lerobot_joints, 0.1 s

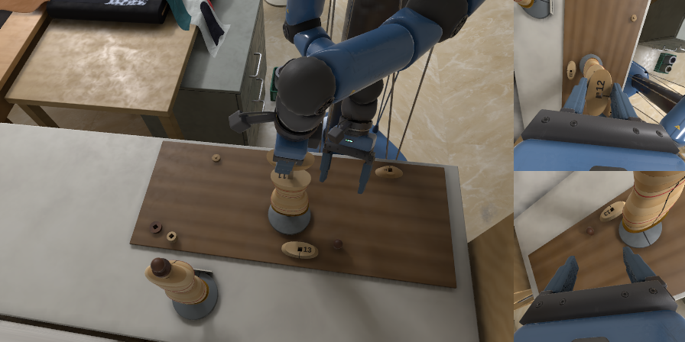R joints -17 -18 130 -21 -80 -133, 434 -189 131, 59 -19 -79, -49 -86 -16, 81. L joints -52 66 43 10 -108 133, 458 -326 308, -13 -11 -99, -97 21 10, 44. Torso joints 734. Base. Camera 805 -361 891, -48 -3 -88, 6 100 -6
{"right_j1.pos": -17.2, "right_j2.pos": -17.5, "right_j3.pos": 129.6, "right_j4.pos": -21.0, "right_j5.pos": -80.1, "right_j6.pos": -132.6, "right_grip.pos": 86, "left_j1.pos": -51.7, "left_j2.pos": 65.6, "left_j3.pos": 42.9, "left_j4.pos": 10.4, "left_j5.pos": -107.9, "left_j6.pos": 133.2, "left_grip.pos": 46, "t1.pos": 734.1, "forward.pos": 0.0, "left.pos": 0.0, "turn_left.pos": 0.0}

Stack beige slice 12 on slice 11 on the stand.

{"right_j1.pos": -19.6, "right_j2.pos": -5.7, "right_j3.pos": 118.4, "right_j4.pos": -29.5, "right_j5.pos": -92.4, "right_j6.pos": -122.3, "right_grip.pos": 60, "left_j1.pos": -51.8, "left_j2.pos": 64.8, "left_j3.pos": 42.7, "left_j4.pos": 10.3, "left_j5.pos": -106.8, "left_j6.pos": 133.1, "left_grip.pos": 40, "t1.pos": 734.1, "forward.pos": 0.1, "left.pos": -0.1, "turn_left.pos": 0.0}
